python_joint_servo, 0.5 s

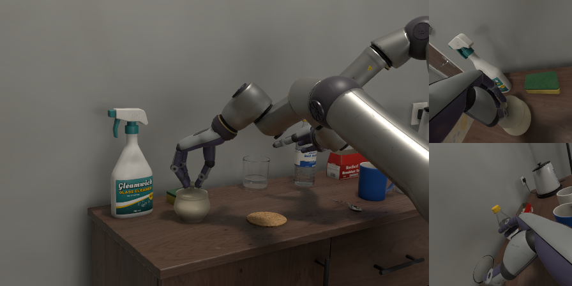R joints -5 35 106 64 -68 29, 609 -375 159, 91 -16 -39, -18 -98 -1, 94, tips 16 -4 137, 28 106 138, 6 107 138, -17 107 134. L joints -32 69 56 -66 51 85, 720 -61 98, 11 0 -99, -94 -31 -10, 10, tips 17 -38 136, 24 -66 138, 5 -62 137, -13 -59 134. Camera 4 984 465, 52 -83 -21, -84 -54 2
right.servo_j([-0.084, 0.619, 1.850, 1.125, -1.179, 0.507])
right.gripper.move(0.094)
right.move_thumb(0.016, -0.004, 0.137)
right.move_index(0.028, 0.106, 0.138)
right.move_middle(0.006, 0.107, 0.138)
right.move_ring(-0.017, 0.107, 0.134)
left.servo_j([-0.557, 1.204, 0.981, -1.144, 0.891, 1.492])
left.gripper.move(0.010)
left.move_thumb(0.017, -0.038, 0.136)
left.move_index(0.024, -0.066, 0.138)
left.move_middle(0.005, -0.062, 0.137)
left.move_ring(-0.013, -0.059, 0.134)

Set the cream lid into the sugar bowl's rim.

right.move_thumb(0.017, -0.004, 0.137)
right.move_index(0.028, 0.107, 0.138)
right.move_middle(0.005, 0.108, 0.138)
right.move_ring(-0.017, 0.106, 0.134)
left.servo_j([-0.557, 1.203, 0.980, -1.141, 0.891, 1.489])
left.gripper.move(0.014)
left.move_thumb(0.017, -0.035, 0.137)
left.move_index(0.024, -0.069, 0.138)
left.move_middle(0.005, -0.064, 0.137)
left.move_ring(-0.013, -0.062, 0.134)
